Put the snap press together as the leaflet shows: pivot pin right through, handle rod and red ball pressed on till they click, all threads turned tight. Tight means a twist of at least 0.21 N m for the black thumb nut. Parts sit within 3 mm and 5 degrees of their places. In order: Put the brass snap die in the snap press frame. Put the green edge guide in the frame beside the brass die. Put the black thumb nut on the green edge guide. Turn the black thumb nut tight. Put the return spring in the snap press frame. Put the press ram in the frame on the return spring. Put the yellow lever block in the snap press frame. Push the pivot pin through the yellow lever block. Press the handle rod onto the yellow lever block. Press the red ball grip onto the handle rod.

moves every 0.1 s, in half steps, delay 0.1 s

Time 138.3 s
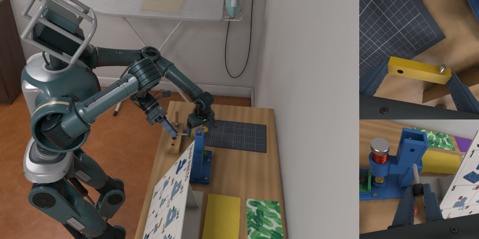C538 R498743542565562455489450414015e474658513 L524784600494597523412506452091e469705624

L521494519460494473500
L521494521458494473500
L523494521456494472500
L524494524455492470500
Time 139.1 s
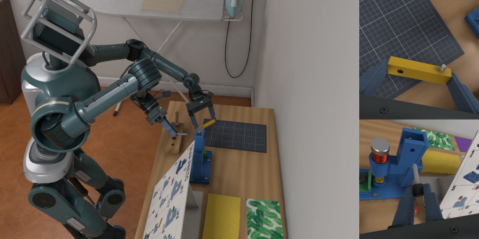C538 R498743542565562455489450414015e474658513 L534782609535585462420506440091e449712656

L522494523459494471500
L521494521463494476500
L518498518469494478500
L515502513472496481500
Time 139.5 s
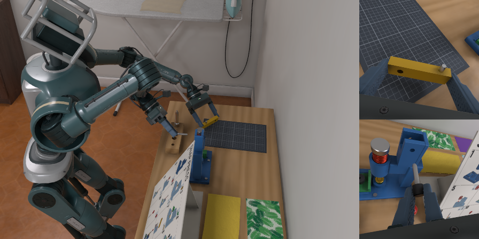C538 R498743542565562455489450414015e474658513 L538781614552562442424503435091e440723659

L511510512475496484500
L508520509483498489500
L505524504490498493500
L502514501
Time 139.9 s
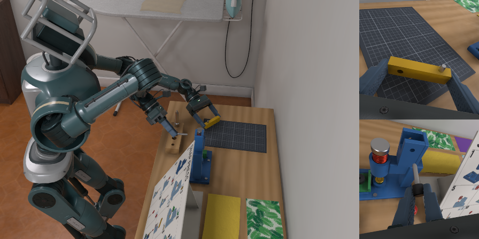C538 R498743542565562455489450414015e474658513 L541785616559547434426500433091e437733655

L500504500499500498500
L500498500
hold
hold
hold
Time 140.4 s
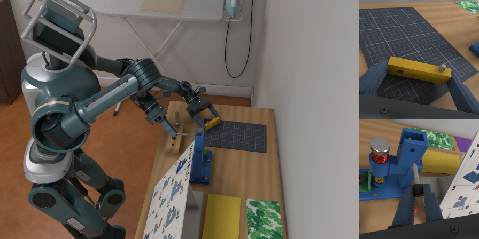C538 R498743542565562455489450414015e474658513 L541786616560545434426500433091e437735653

hold
L501496498
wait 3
L500506500502500501500
L500512500503500503500
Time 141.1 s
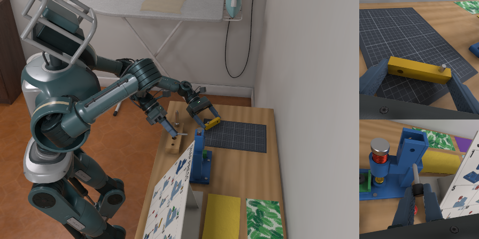C538 R498743542565562455489450414015e474658513 L541786616560545434426500433091e437735653

L500512500
L500508500
L498504499
L500504500500500500513
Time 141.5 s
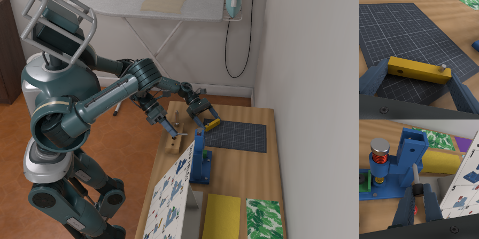C538 R498743542565562455489450414015e474658513 L541788616559547435426500433091e438735652

hold
hold
hold
R499496498 L497500503
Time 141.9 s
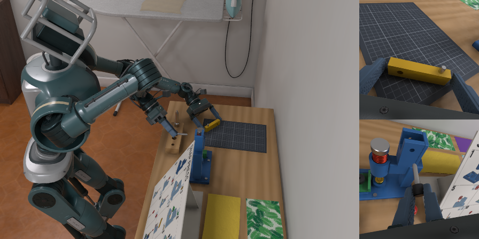C538 R498743542565562455489450414015e474658513 L541789616559547435426500433104e438736652

R485474487 L489492509
R470450474 L482482520
R458446465 L472472529
R451458456 L466464536500500500486
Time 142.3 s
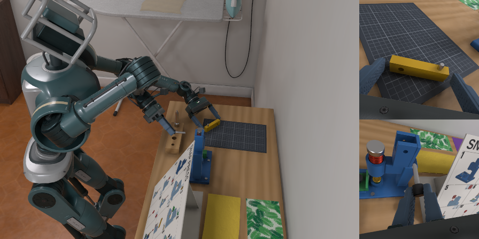C538 R495738539565562456489450414015e472654510 L539787618559547435426500433104e436735654

R454482459 L466454536499494502500
R462498466 L469446533500484506473
R479504481 L475444520502474513500
L483448507501466517478e479416548
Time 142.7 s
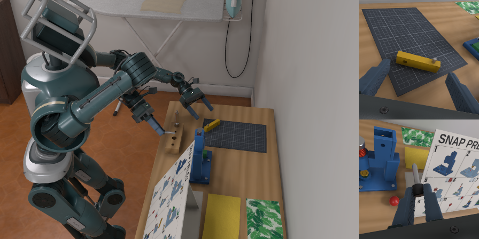C538 R485733531565562456489450414015e470648505 L532778625562549438430499429085e427728665

R500502500 L490462499499466516500e494420534
L495478494500472515500
L498488491500476513500
L498490491498478512500
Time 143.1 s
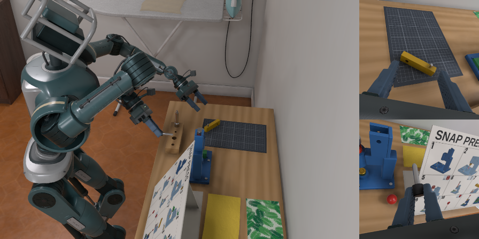C538 R484734530564562455489450414015e470648505 L530769626568557454448493415063e425712673

L497490491498478512486
L500490487500474515500e507496498
L503492484501468517500e506520493
L504492487501464517486e512526489
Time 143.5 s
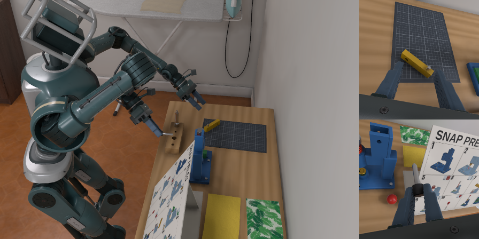C538 R484734530564562455489450414015e470648505 L529766623570563465464489407049e428705673

L505490483501456519500e527522481
L505492476502448521489e546512472
L507494475503446524500e562510460
L508496473503444526500e569510450
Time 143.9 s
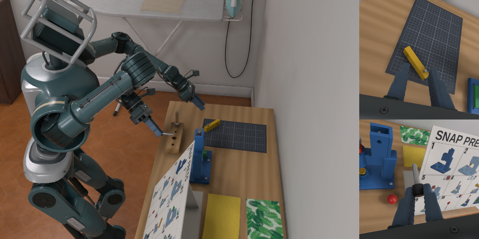C538 R484733530564562455489450414015e470648505 L530765619568573488497487401029e433710669

L507504471500444527500e577508437
L508510473500444527500
L511524476503446526500
L516536480503452524500
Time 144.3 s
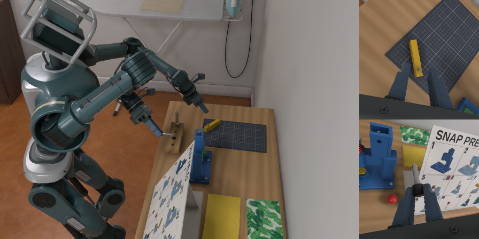C538 R484734530564562455489450414015e470648505 L532765613551585514540491409029e449711657

L519552493501462519500
L521566506500472513500
R500500500 L516552511500486506500
hold
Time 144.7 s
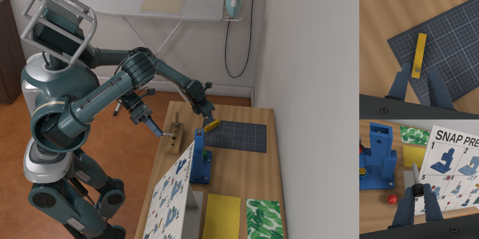C538 R484734530564562455489450414015e470648505 L536776611533590527565499424029e459716642

L502502501500500500500
L500498500
L500500500
L507518506
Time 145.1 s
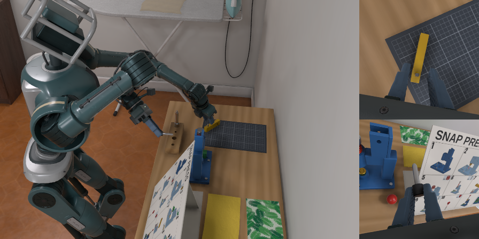C538 R484734530564562455489450414015e470648505 L537779612531591528567500426029e459717640

L514542515
L516548515
L513538512
L510524507501500498500
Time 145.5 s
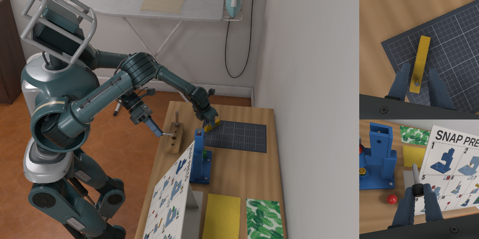C538 R484734530564562455489450414015e470648505 L539786614531591528567500426029e460720637

L505516504
L503508503
L501504502500500500471
hold
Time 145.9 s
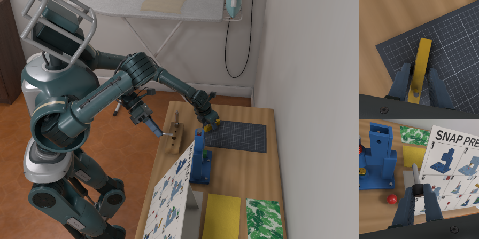C538 R484734530564562455489450414015e470648505 L541789615532591528567500426029e460721636

hold
hold
hold
L500490500
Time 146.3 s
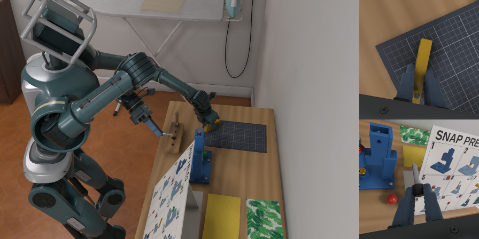C538 R484734530564562455489450414015e470648505 L541790616531591528567500426015e460721636

L500474500
L500452494500508500500
L496434484500520500500
L492418471500530500500
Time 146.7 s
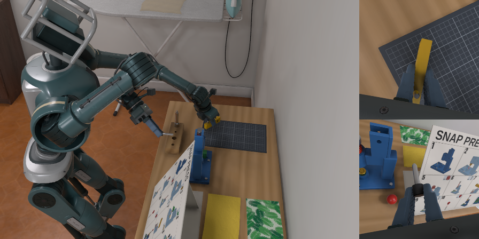C538 R484734530564562455489450414015e470648505 L541783615532591527563500423015e460719638

L491410460500536500500
L490406451500546500500
L488406442500554500500
L487416440500558500500
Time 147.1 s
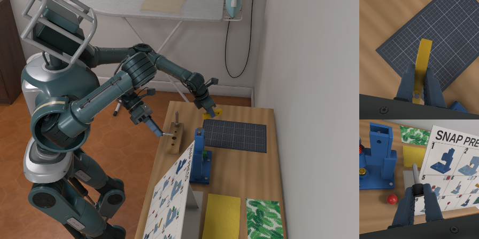C538 R484734530564562455489450414015e470648505 L538764605539591516537500407015e459711644

L489426438500560500500
L489438440500560500500
L486446442498562499500
L487450444498560499500
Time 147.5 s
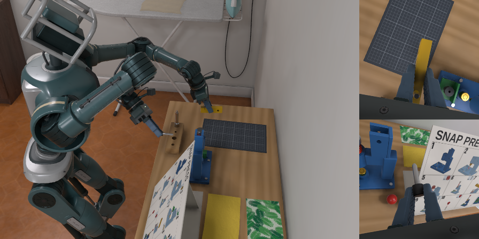C538 R484734530564562455489450414015e470648505 L536749592542591498493500400015e459705646

L487456446500560500500
L486460444500562500500e509482490
L485464445498560499500e510484488
L483468445499560498500e510486486
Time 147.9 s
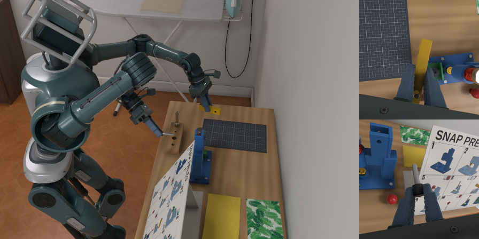C538 R484734530564562455489450414015e470648505 L533740580536591479450500413015e460701645

L483470445499560498500e515492477
L483474445500560500500e517494472
L483476447500560500500
L481478444500562500500
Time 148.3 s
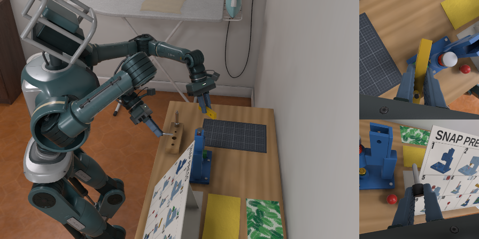C538 R484734530564562455489450414015e470648505 L529734568524591465417500444015e463699641

L481480444498560499500
L481484444499558498500
L481488446501556498500
L481498453500552500500
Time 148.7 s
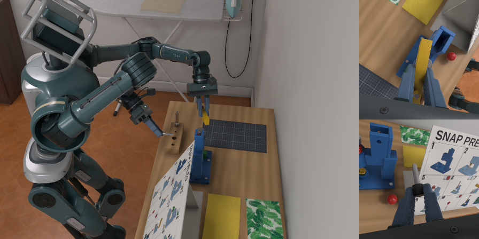C538 R484734530564562455489450414015e470648505 L525731556507591458401500485015e468698631

L485510460500546500500
L490512476498532499500
L495504490
hold
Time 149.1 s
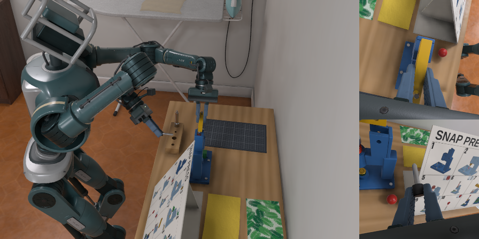C538 R484734530564562455489450414015e470648505 L522732549494590458401500514015e471698622

hold
L500500500502498501500
L499500498504498501500
L499502498
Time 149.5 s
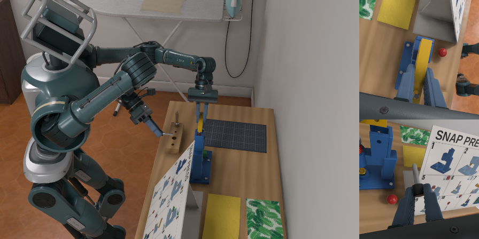C538 R484734530564562455489450414015e470648505 L522732549494591458401500513015e471698622

L500504500
L500510500
L500512500
L500508500
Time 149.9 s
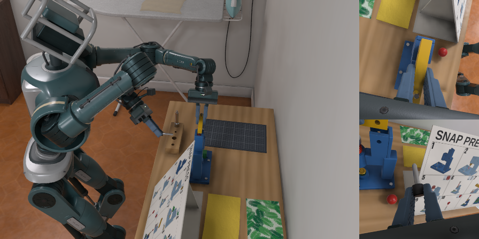C538 R484734530564562455489450414015e470648505 L522734548494591459401500513015e471698621

hold
hold
L499508502
L500520500
L500528500
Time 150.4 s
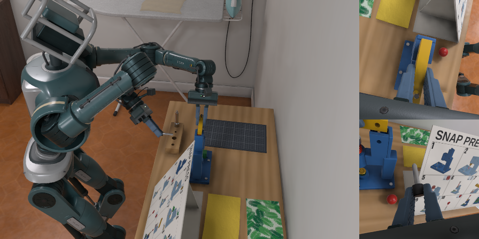C538 R484734530564562455489450414015e470648505 L522735549495591459401500513015e471699621

L498538499
L499540498
L498542493
L498540491508500502500
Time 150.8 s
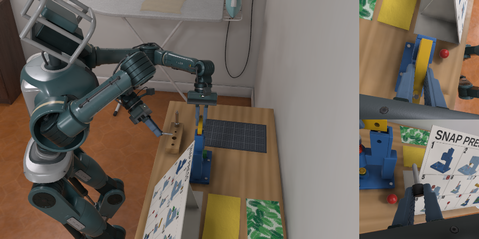C538 R484733530565562455489450414015e471648505 L522736549496590456401502513015e470701623

L498538493
hold
L498536493507500504511
hold
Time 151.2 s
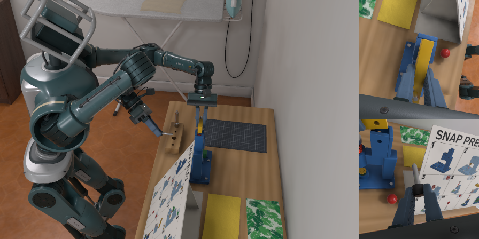C538 R484733530565562455489450414015e471648505 L522737549496590457401502512015e470701623

hold
hold
R503500505 L499496502
R521504521 L500486506
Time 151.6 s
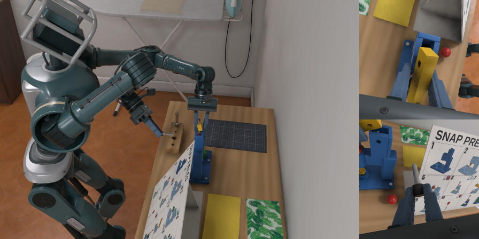C538 R484733530564562455489450414015e470648504 L522741548495591459401500513026e470702621

R539510537 L502472513
R551528545501500498500 L504456522
R558544544 L505442526
R559542532 L503432526
